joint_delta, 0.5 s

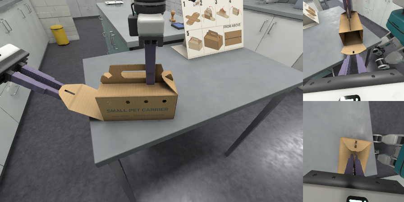R joints 139 4 -130 76 -33 79 140, 471 -33 113, 0 0 -100, -100 5 0, 4. L joints 102 63 -98 81 143 -82 103, 487 240 74, -4 -76 -65, -100 5 0, 21. Torso joints 211. Base. Head -5 44. Camera 152 -7 334, 72 -6 -69, -9 -100 0

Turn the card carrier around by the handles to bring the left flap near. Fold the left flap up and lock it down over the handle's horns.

R499501499504499496501496 L532453537553537555604500 T501 B500500500 E499500
